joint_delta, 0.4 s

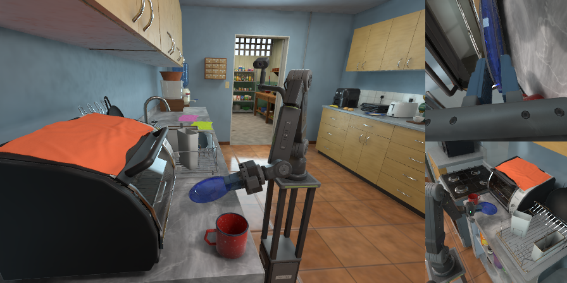R joints -49 19 141 -122 61 75, 354 240 1011, 95 -3 -30, -29 5 -95, 15. Camera 465 818 1353, -9 -94 -32, -100 9 2

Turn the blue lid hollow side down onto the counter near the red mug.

R507523496468494500485
